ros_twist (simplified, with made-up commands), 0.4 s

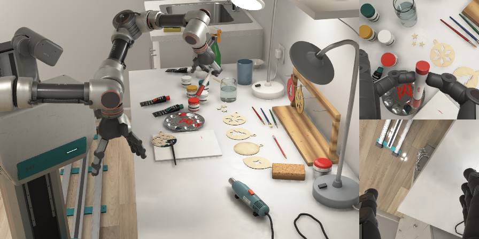R 483 28 234, 0 0 -100, 0 100 0, 126, tips 0 -75 145, 23 74 147, 0 74 147, -23 74 147. L 168 712 214, -13 49 -86, 99 9 -10, 11, tips 0 17 128, 23 -84 143, 0 -11 131, -23 -84 143. Base. Camera 1518 -624 970, -68 58 -45, 66 75 -3

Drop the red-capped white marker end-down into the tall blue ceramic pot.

right_twist: {linear: {x: 0.000, y: 0.000, z: 0.000}, angular: {x: 0.00, y: 0.00, z: 0.00}}
right_gripper: {position: 0.126}
right_thumb: {thumb_x: 0.000, thumb_y: 0.000, thumb_z: 0.000}
right_index: {index_x: 0.000, index_y: 0.000, index_z: 0.000}
right_middle: {middle_x: 0.000, middle_y: 0.000, middle_z: 0.000}
right_ring: {ring_x: 0.000, ring_y: 0.000, ring_z: 0.000}
left_twist: {linear: {x: -0.102, y: 0.218, z: 0.022}, angular: {x: 0.27, y: -0.02, z: -0.06}}
left_gripper: {position: 0.000}
left_thumb: {thumb_x: 0.000, thumb_y: 0.000, thumb_z: 0.000}
left_index: {index_x: 0.000, index_y: 0.001, index_z: 0.003}
left_middle: {middle_x: 0.000, middle_y: 0.000, middle_z: 0.003}
left_ring: {ring_x: 0.000, ring_y: 0.001, ring_z: 0.003}
cmd_vel: {linear: {x: 0.000, y: 0.000}, angular: {z: 0.000}}
